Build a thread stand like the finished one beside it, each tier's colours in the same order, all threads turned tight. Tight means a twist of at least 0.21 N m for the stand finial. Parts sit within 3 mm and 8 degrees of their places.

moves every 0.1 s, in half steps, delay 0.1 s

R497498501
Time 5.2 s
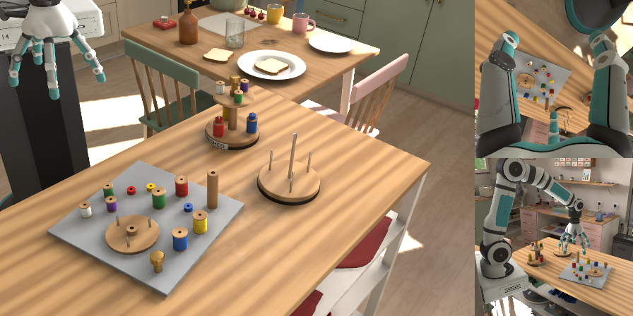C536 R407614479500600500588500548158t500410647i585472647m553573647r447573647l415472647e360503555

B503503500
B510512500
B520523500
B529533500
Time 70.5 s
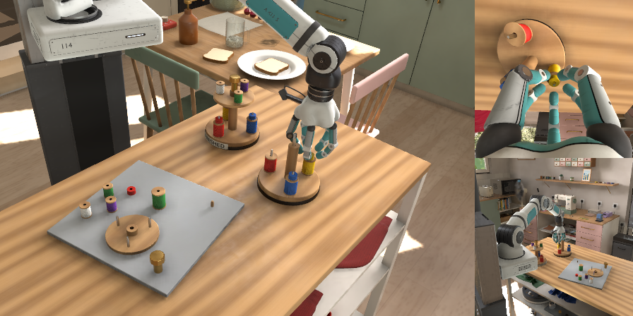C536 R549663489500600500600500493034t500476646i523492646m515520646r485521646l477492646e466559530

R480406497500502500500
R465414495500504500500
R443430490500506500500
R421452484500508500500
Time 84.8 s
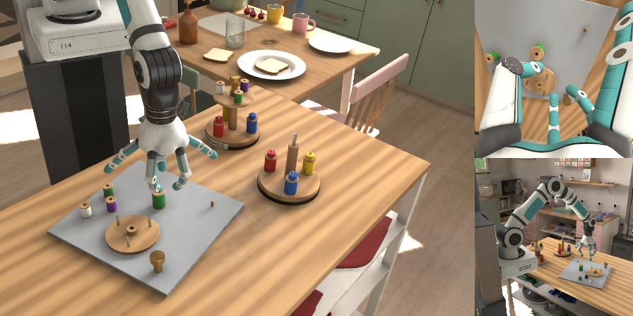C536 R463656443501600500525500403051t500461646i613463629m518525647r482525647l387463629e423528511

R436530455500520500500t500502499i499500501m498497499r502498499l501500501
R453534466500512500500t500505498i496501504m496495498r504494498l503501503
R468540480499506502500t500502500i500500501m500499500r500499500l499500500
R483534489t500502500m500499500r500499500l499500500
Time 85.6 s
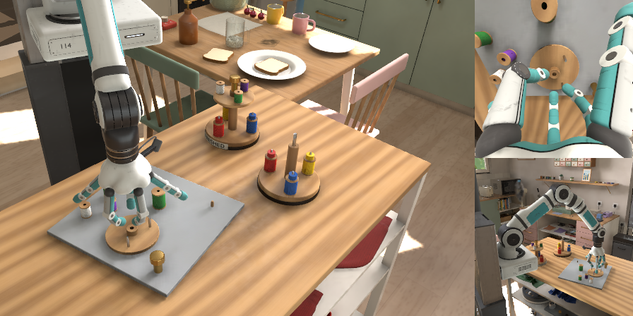C536 R448669432500600500508500400033t500474645i611464631m514519646r486519646l391465633e419537500

Ri502499498
R499500502l494498494
R499510502
R500524500
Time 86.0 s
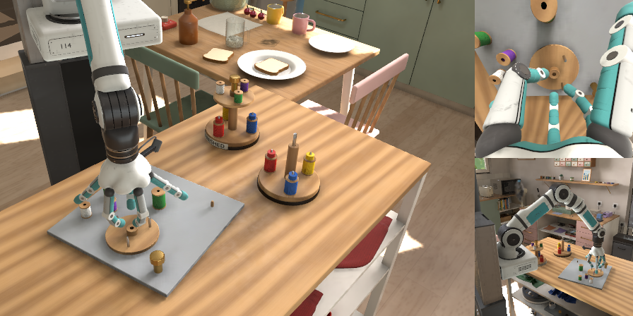C536 R448670432500600500508500400038t500473646i612463630m516522647r484522646l391465633e419537500

R500534500l496499496
R497536501
R497528501l496499496
R497520501
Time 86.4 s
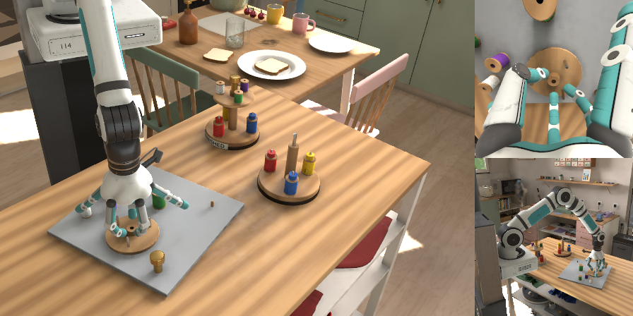C536 R448677432500600500508500400038t500473646i613463629m516522647r484522647l390464632e420541498

R499510502
hold
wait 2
Rt500503500m498497500r502497500l498499498
Rt500504500m497496500r503496500
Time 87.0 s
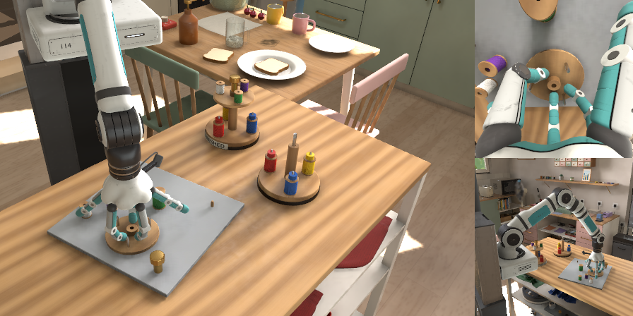C536 R448679432500600500508500400038t500473646i613463629m516522647r484522647l389464631e420543497

Rt500504500m497496500r503496500
Rt500504500m497496500r503496500
Rt500504500m497496500r503496500
Rt500504500m497496500r503496500
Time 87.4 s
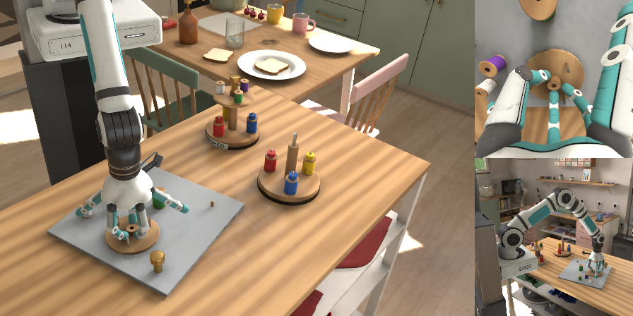C536 R448679432500600500508500400028t500478646i613463629m513518647r487518647l389464631e420543497

Rt500504500m497495500r503496500
Rt500504501m497495500r503495500
Rt500501499m498498498r501498498
Rt500505496i498501501m496495496r504495496l501500500
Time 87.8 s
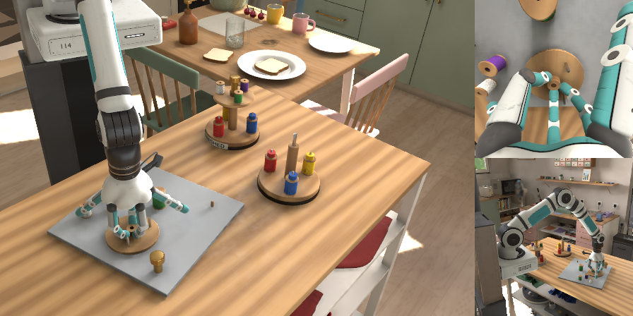C536 R448679432500600500508500400021t500481647i613463629m511514648r489515648l389464631e420543497

Rt500510493i495502504m494493494r506493494l504501503
Rt500511494i492503507m494493495r506493495l506502505
R499488502i494502505l505502504
R499470502i496501503l503501503
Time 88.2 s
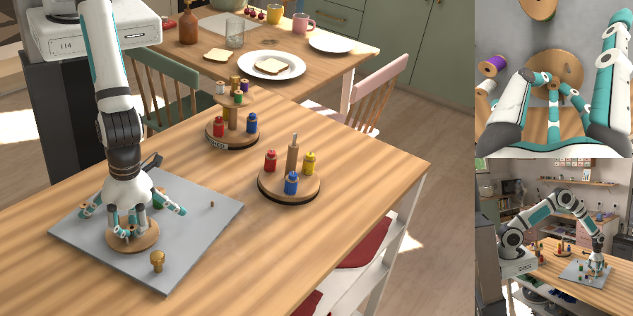C536 R448679432500600500508500400018t500482646i605466636m510514646r490513646l395466636e420543497

R510452506500498500500i498501502l502501501
R525438516500494500500m495492496l501500500
R544436527500486500500l502501501
R564442537500478500500i499500500l505502503
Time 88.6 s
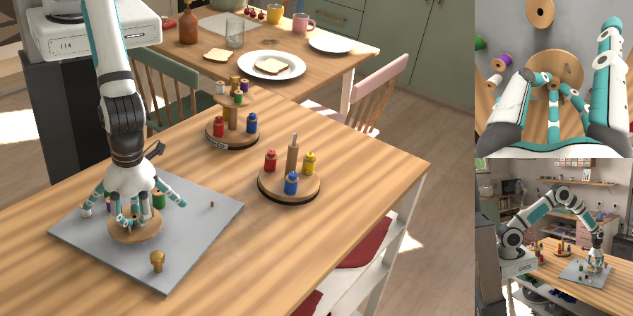C536 R451670433500600500511500401018t500482646i600468640m509514646r490513646l400468640e420537501

R578452546500472500500m495492495l506502504
R583460549501468498500i498500501l506502503
R583464549503466499500i495501503l504501502
R583466549500468500500
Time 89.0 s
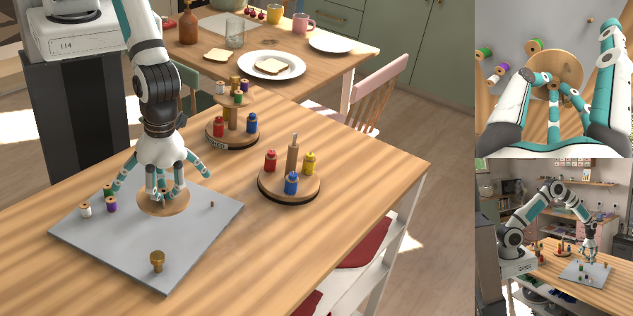C536 R467660442500600500530500405018t500482646i599468640m510513647r490514646l405469643e426531509

R584464550500468500500l503501501
R584464550501468498500
R583464549501468498500
R583466549500468500500
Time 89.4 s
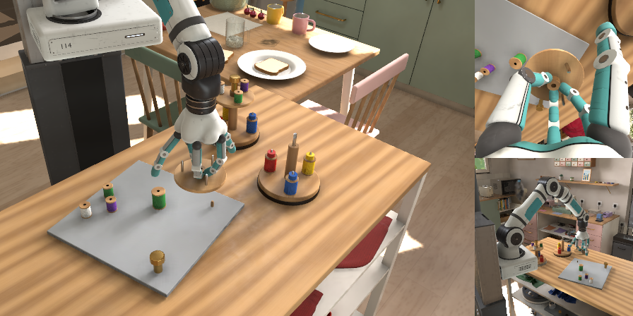C536 R486653453500600500553500415018t500482646i595469643m510513646r490514646l410471644e433529516

R583464549500468500500
R583464549501468498500
R583464549501468498500
R582466551500466500500
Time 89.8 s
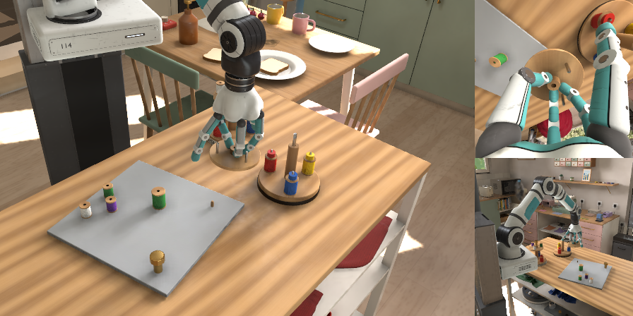C536 R505645464500600500572500430018t500482646i594469643m510513646r490514646l410471645e440529522

R582466551500468500500
R581464548501470498500
R576468545501474498500
R567476539501480498500
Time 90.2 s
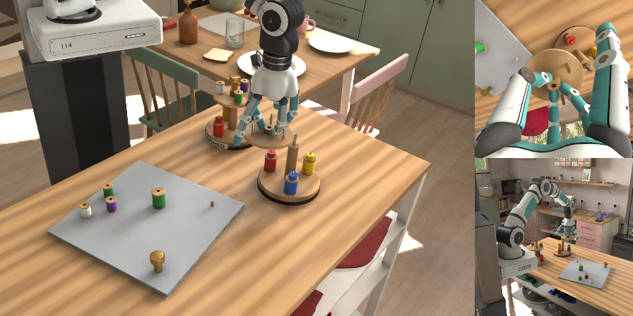C536 R523638474500600500586500450018t500482646i594469643m510513646r490514646l410471645e447532528

R554490534500486500500
R539506524500492500500
R523520516
R509524508
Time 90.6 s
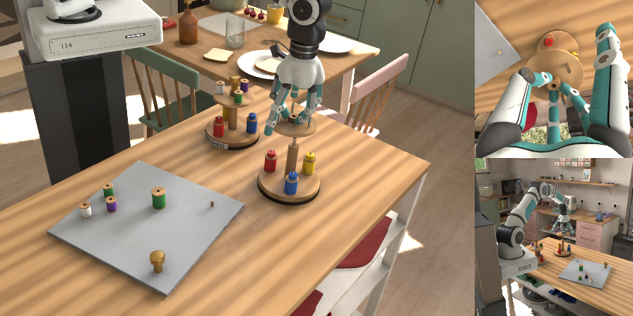C536 R536636482499600500592501460018t500482646i594469643m510513646r490514646l410471645e453538530

R501516503
R497504501
hold
R497498501
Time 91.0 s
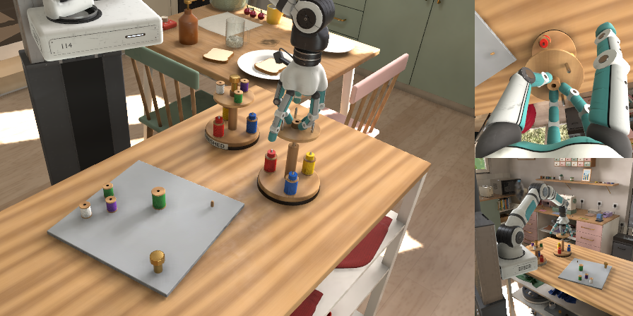C536 R538640483500600500592500460018t500482646i594469643m510513646r490514646l410471645e455540530

hold
R497500501500496500500
R497504501500492500500
R497510501500492500500
R497514501
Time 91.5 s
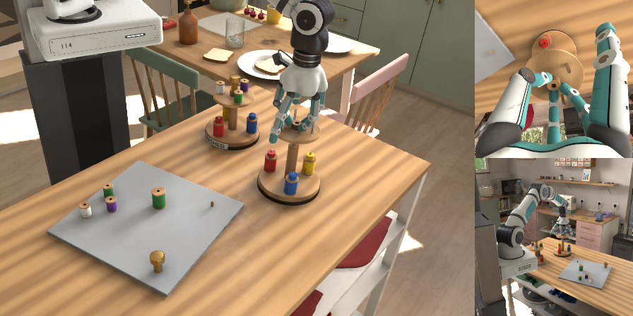C536 R538642483500600500593500463018t500482646i594469643m510513646r490514646l410471645e455540530

R497514501
R497510501
R497506501
hold
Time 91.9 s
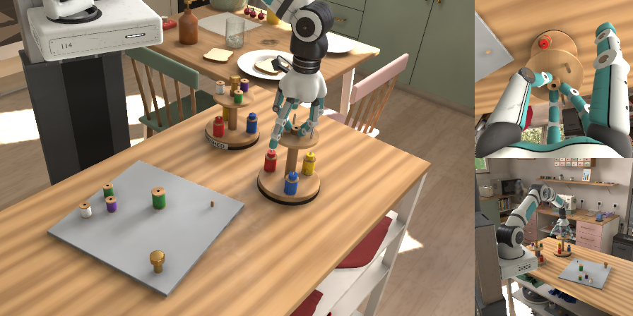C536 R538645483499600500593501464018t500482646i594469643m510513646r490514646l410471645e456542529

hold
hold
R497512501
R497526501i499501500m495491494r504493496l501500500
R497530501
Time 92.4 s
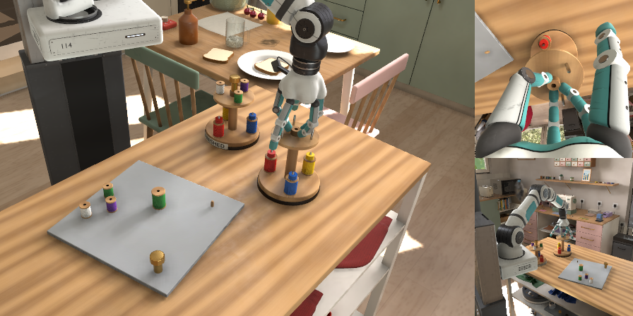C536 R538646483500600500593500464018t500482646i594469643m510513646r490514646l410471645e456542529

R497522501i498501501m496491495
Ri497501501m496492495r505494496
R496500502
hold
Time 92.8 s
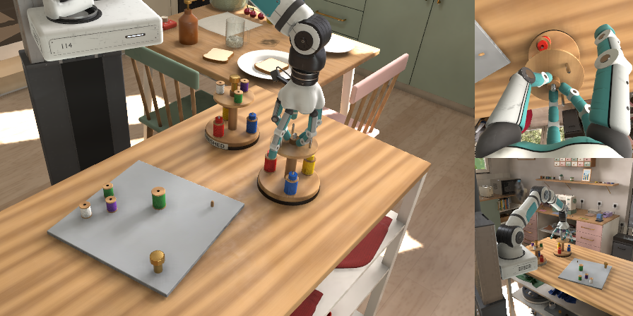C536 R538651482499600500593501464018t500482646i592470644m510513646r490513646l411471645e458545528

Ri498500501
R497498501t500507497i499500500m496494497r504495498
Rt500502499i500500501m499498499r501498499
Rt500499500i501500500m500501500r500501500
hold
Rm501501500r499501500
Rt500499500
Rt500497500i503499498m503503500r497503500l497499499
R497496501t500492500i509497494m505506500r495506500l490497495
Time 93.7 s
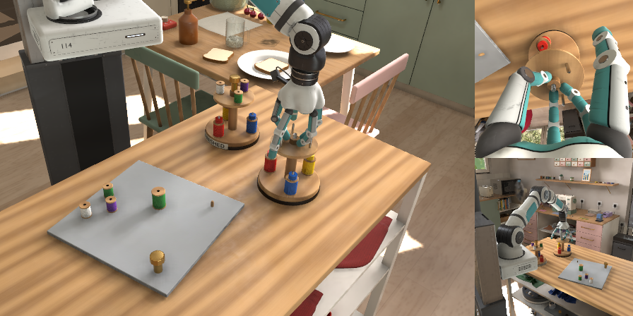C536 R538652483499600500593501464022t500480646i590471645m511515646r489515647l411471645e458545528

R497492501i513496492m504506500r496506500l487496493
R497478501t500496500i513496492l487496492
R497466501i511496492l488496492
R494454501i510497492l490497492
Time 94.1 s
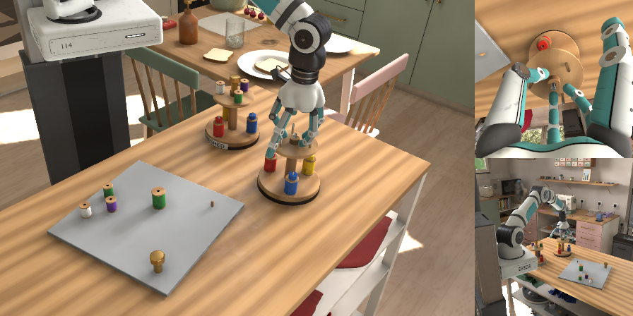C536 R538650483499600500593501464036t500473646i602467638m515520646r485520646l400467639e457544529

R493448500m500501500r500501500l492497493
R488458500i505498496l495498495
R487472499
R488486500l498500499
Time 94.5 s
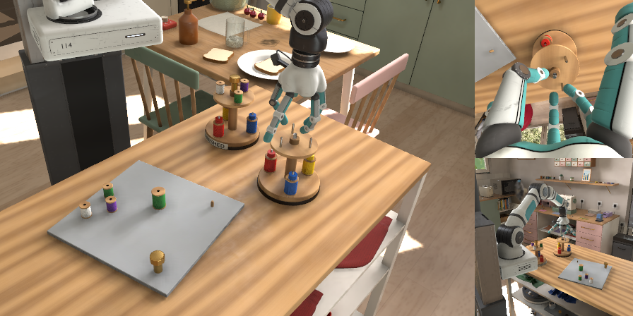C536 R537641482500600500593500464038t500473646i612464630m515521646r484522646l389464630e455539530

hold
hold
hold
Rt500497502i499501501m502503502r498503502l502500502
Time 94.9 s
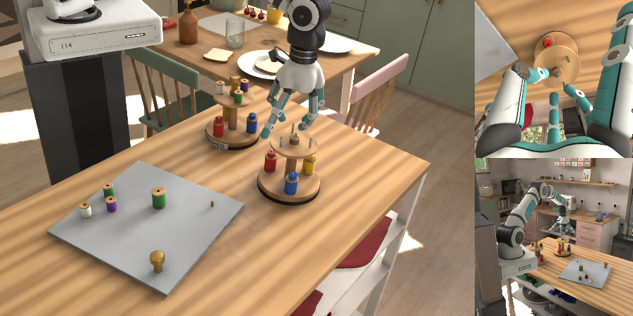C536 R536639482499600500593501464038t500473646i613463629m516522646r484522646l387464629e454538530

Rt500482505i493503506m511515505r489515505l508502506
Rt500464505i483506512m524533505r476533505l517505512
Rt500446500i477507515m532543500r468543500l523507515
Rt500458496i480506511m528538495r473538495l520507511
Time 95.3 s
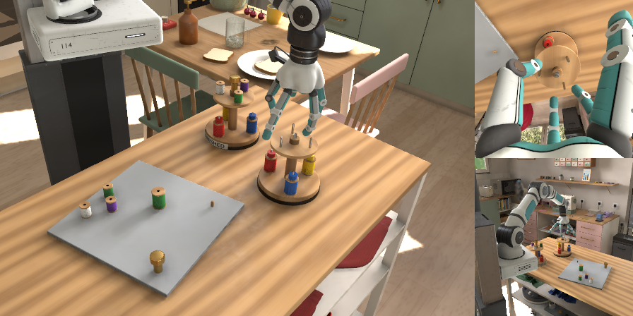C536 R536639482499600500593501464089t500447652i602467638m531542652r469542653l398467638e454538530

Rt500473495m517523494r483523494
Rt500488496
Ri498501501
hold
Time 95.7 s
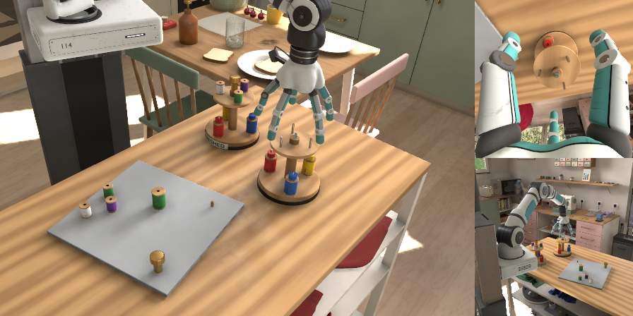C536 R536639482499600500593501464158t500410647i586472646m552572647r448572647l414472646e454538530

Rt500501500
R489498498t500508500i496501500m498497499r502497499l504501500
R476500497t500511500i493502500m496495500r504494500l507502500
R457504494499498497500t500512500i490503500m494492500r506492500l510503500
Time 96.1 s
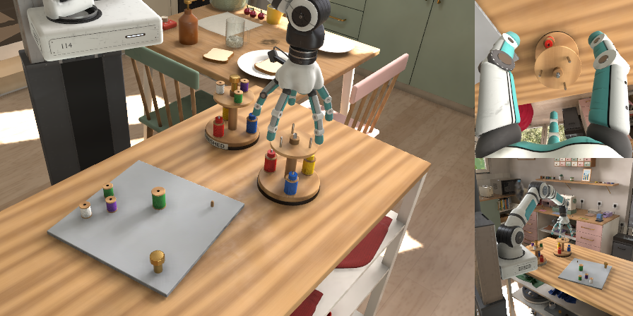C536 R535639482499600500593501464158t500414647i583473647m551571647r449571647l417473647e453538530

R440506491t500509500i490503500m494492500r506492500l510503500
R425508489500496500500t500506500i490503500m494491500r506492500l510503500
R415510485500492500500t500505500i490503500m494492500r506492500l510503500
R411512485500490500500t500504500i489504500m494491500r506491500l511503500
